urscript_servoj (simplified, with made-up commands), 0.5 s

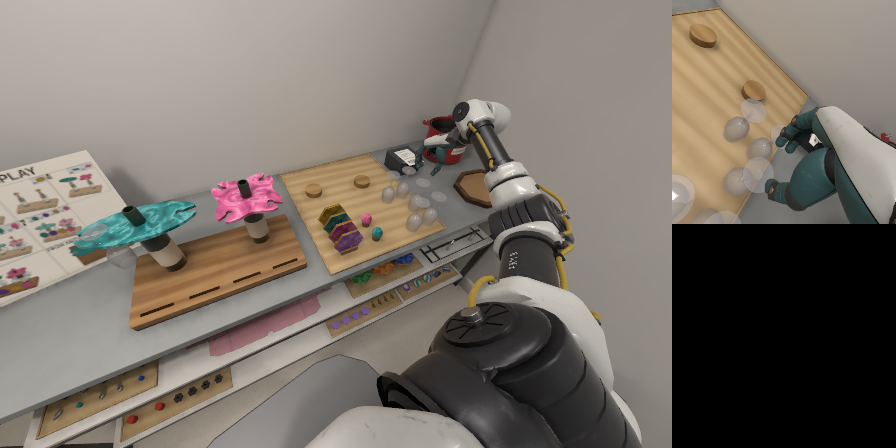R joints 32 69 64 75 -74 -25, 445 -687 187, 0 0 -100, 100 0 0, 40, tips 15 19 124, 24 74 125, 6 74 125, -10 40 66, -21 39 59. Torso joints 323. Base. Head -35 45. Camera 83 -53 622, 54 -40 -74, -57 -82 3
servoj([0.5612, 1.2112, 1.1133, 1.3038, -1.2879, -0.4434])
rq_move(148)
set_thumb([0.015, 0.019, 0.124])
set_index([0.024, 0.074, 0.125])
set_middle([0.006, 0.074, 0.125])
set_ring([-0.010, 0.040, 0.066])
set_little([-0.021, 0.039, 0.059])
set_torso([0.323])
set_base([0.000, 0.000, 0.0000])
set_head([-0.6076, 0.7844])

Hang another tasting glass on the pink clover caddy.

servoj([0.4836, 1.2358, 1.1330, 1.3602, -1.2297, -0.4475])
rq_move(149)
set_index([0.024, 0.073, 0.125])
set_middle([0.006, 0.075, 0.125])
set_ring([-0.010, 0.040, 0.065])
set_base([0.000, 0.000, -0.0001])
